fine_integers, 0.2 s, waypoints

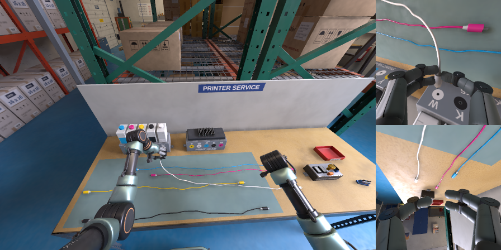R 438 -498 988, 23 -62 -75, 94 35 0, 22, tips 0 -20 129, 12 19 131, -12 19 131. L 585 128 931, 12 -35 -93, 2 94 -35, 5, tips 0 13 129, 12 -7 130, -12 -12 131. Base. Camera 137 -8 1588, 75 -5 -66, -6 -100 0
43764,-49828,98754,14247,20392,-5400,2244,0,-2035,12933,1151,1919,13078,-1152,1919,13078,58548,12818,93145,-6,29737,-5456,493,0,1262,12876,1152,-723,12997,-1151,-1160,13052,0,0,0

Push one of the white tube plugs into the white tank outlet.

43638,-49739,98772,14205,20352,-5465,2285,0,-2055,12945,1151,1945,13090,-1152,1945,13090,58595,12890,93219,-5,29738,-5468,87,0,-373,11827,1152,681,12153,-1151,335,12190,6,24,1
